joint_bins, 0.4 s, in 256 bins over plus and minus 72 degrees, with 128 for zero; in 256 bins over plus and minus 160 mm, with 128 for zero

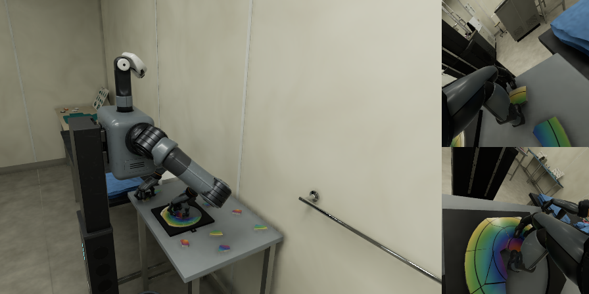R joints 39 45 -82 118 78 -56 -62, 277 -11 16, 0 0 -100, -68 73 0, 16, tips 16 23 109, 26 66 110, 6 45 64, -14 43 57. L joints 22 75 -77 131 77 -72 -112, 188 241 5, 0 -1 -100, 98 18 0, 20, tips 17 -21 108, 26 -71 109, 6 -44 75, -13 -40 67. Torso joints 805. Base. Camera -241 -1179 854, 51 79 -34, 85 -53 4

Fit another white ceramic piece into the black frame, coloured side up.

128 128 128 129 128 128 128 59 128 126 128 128 133 128 128 128 129 128 128 129 128 128 128 128 128 128 128 43 128 127 127 127 130 127 128 128 126 128 128 126 128 128 128 128
